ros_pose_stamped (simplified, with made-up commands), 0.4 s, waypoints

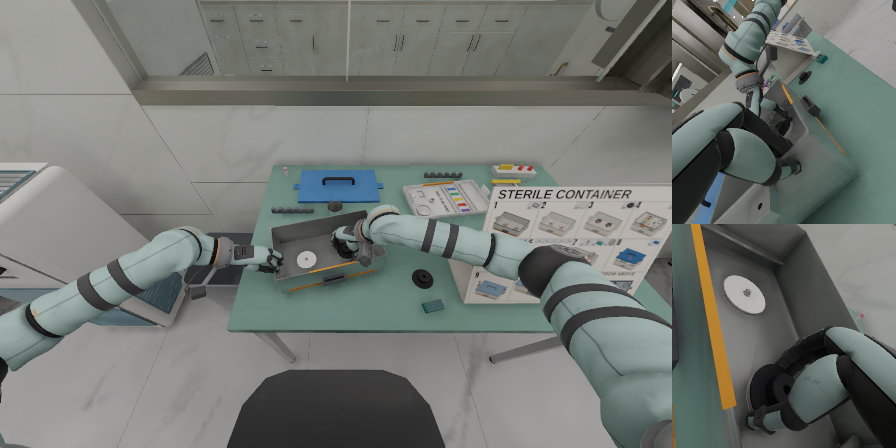R 491 -23 17, -1 0 -100, 61 80 0, 48, tips 16 4 105, 18 63 105, 3 65 105. L 396 153 77, 8 -30 -95, -24 92 -31, 0, tips 12 -35 104, 17 -45 106, 3 -46 105. Base. Head 0 44. Camera 141 0 580, 62 0 -78, 0 -100 0
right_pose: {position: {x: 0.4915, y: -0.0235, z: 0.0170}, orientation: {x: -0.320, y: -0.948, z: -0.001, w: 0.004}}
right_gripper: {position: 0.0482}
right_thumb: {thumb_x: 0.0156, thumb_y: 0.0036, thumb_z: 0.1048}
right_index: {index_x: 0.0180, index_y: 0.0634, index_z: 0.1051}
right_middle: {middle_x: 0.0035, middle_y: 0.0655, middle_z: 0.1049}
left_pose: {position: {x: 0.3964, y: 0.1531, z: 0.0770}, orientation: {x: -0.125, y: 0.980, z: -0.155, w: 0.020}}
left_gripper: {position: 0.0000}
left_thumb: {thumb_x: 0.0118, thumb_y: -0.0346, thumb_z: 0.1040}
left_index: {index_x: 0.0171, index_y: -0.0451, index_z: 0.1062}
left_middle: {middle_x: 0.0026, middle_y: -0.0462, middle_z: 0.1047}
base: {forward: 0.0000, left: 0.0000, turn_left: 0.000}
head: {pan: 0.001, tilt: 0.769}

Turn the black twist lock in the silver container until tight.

right_pose: {position: {x: 0.4940, y: -0.0246, z: 0.0174}, orientation: {x: -0.518, y: -0.855, z: -0.001, w: 0.001}}
right_gripper: {position: 0.0337}
right_thumb: {thumb_x: 0.0176, thumb_y: 0.0436, thumb_z: 0.0958}
right_index: {index_x: 0.0167, index_y: 0.0386, index_z: 0.0971}
right_middle: {middle_x: 0.0040, middle_y: 0.0512, middle_z: 0.1008}
left_pose: {position: {x: 0.3954, y: 0.1545, z: 0.0745}, orientation: {x: -0.124, y: 0.980, z: -0.155, w: 0.020}}
left_thumb: {thumb_x: 0.0154, thumb_y: -0.0582, thumb_z: 0.0927}
left_index: {index_x: 0.0160, index_y: -0.0236, index_z: 0.0960}
left_middle: {middle_x: 0.0035, middle_y: -0.0383, middle_z: 0.1006}
